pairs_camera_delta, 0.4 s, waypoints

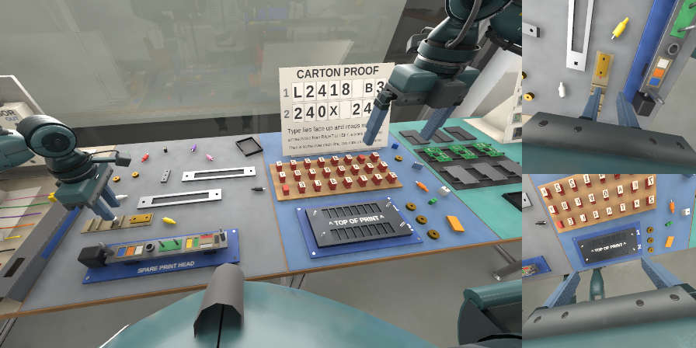R 264 -74 391, 0 71 71, 99 -10 10, 110. L -364 86 495, 1 72 69, 15 68 -72, 28. Base. Head -8 45. Camera 1298, 0 -71 -71

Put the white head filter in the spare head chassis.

R: position x=+0 y=+0 z=+0 | L: position x=-32 y=+11 z=+29 rotation rx=+0.9 ry=-0.1 rz=+0.8 | base forward=+0 left=+0 turn_left=+0.0
